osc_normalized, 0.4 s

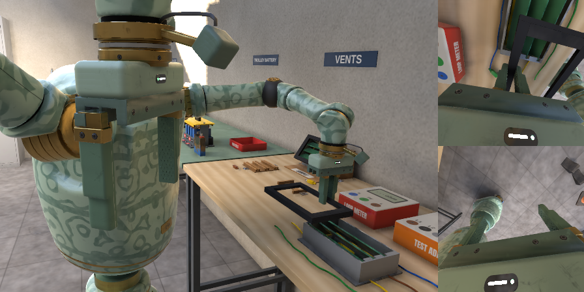R 351 -449 323, 0 0 -100, 0 -100 0, 110. L 539 174 100, -2 0 -100, -76 -65 1, 15. Base. Camera 517 -727 443, -29 93 -23, 95 30 2

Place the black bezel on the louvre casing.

[0.000, 0.000, 0.000, 0.000, 0.000, 0.000, -1.00, 0.431, -0.327, -0.001, 0.000, 0.000, -0.013, 0.99, 0.000, 0.000, 0.000]
